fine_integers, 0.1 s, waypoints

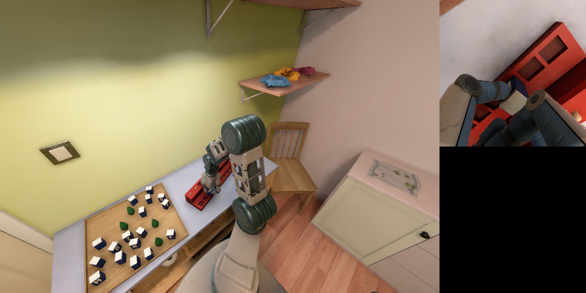R 434 -172 859, 13 2 -99, 95 30 13, 19, tips 0 -18 156, -23 0 98, 0 20 159, -21 0 125. Base. Camera 6 108 1576, 61 -50 -62, -64 -77 0
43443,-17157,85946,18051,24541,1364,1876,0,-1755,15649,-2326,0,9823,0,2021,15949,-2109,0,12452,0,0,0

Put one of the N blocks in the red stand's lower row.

43449,-17117,85981,18046,24531,1363,2107,0,-2855,15649,-2312,0,9790,0,2421,15949,-2088,0,12433,3,0,2
